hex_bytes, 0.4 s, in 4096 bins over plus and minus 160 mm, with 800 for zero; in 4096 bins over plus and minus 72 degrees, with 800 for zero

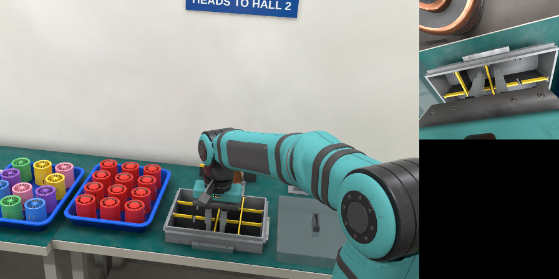R 47 770 1052, 0 100 0, -99 0 14, 22. Camera 806, 2 45 89, 100 -4 0

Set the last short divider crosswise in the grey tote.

5C68725608028019E0CD4
